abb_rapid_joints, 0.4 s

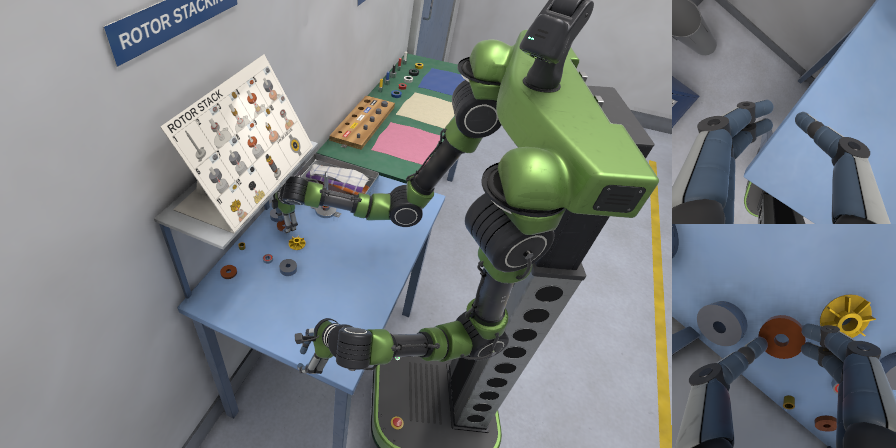R joints -1 16 86 -36 -73 -124, 622 -280 44, 8 -6 -99, -61 78 -10, 37, tips 0 -27 144, 12 28 146, -12 26 146. L joints 23 -13 125 50 -90 82, 464 262 107, 47 0 -88, 23 -97 12, 24, tips 0 21 146, 12 -20 147, -12 -20 146. Torso joints 638. Base. Camera 351 830 1153, 6 -71 -70, -99 -10 2
T_ROB_R: MoveAbsJ [-1.3,15.5,86.1,-36.1,-72.9,-124.5], vmax, fine, tool0;
T_ROB_R: g_MoveTo 37.0;
T_ROB_R: Set_thumb [0.0,-27.1,144.4];
T_ROB_R: Set_index [11.5,27.6,146.1];
T_ROB_R: Set_middle [-11.5,26.4,145.9];
T_ROB_L: MoveAbsJ [22.6,-13.3,124.8,50.1,-90.2,82.4], vmax, fine, tool0;
T_ROB_L: g_MoveTo 24.0;
T_ROB_L: Set_thumb [0.0,21.2,145.7];
T_ROB_L: Set_index [11.5,-20.2,146.9];
T_ROB_L: Set_middle [-11.5,-19.6,146.5];
Set_torso [638.3];
Set_base [0.0,0.0,0.0];

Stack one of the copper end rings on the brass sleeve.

T_ROB_R: MoveAbsJ [0.2,6.3,98.6,-36.4,-74.7,-126.3], vmax, fine, tool0;
T_ROB_R: g_MoveTo 22.0;
T_ROB_R: Set_thumb [0.0,-11.7,139.9];
T_ROB_R: Set_index [11.5,16.2,143.7];
T_ROB_R: Set_middle [-11.5,16.2,143.5];
T_ROB_L: Set_thumb [0.0,20.8,145.7];
T_ROB_L: Set_index [11.5,-20.3,146.8];
T_ROB_L: Set_middle [-11.5,-19.1,146.4];
Set_base [0.1,0.1,0.0];
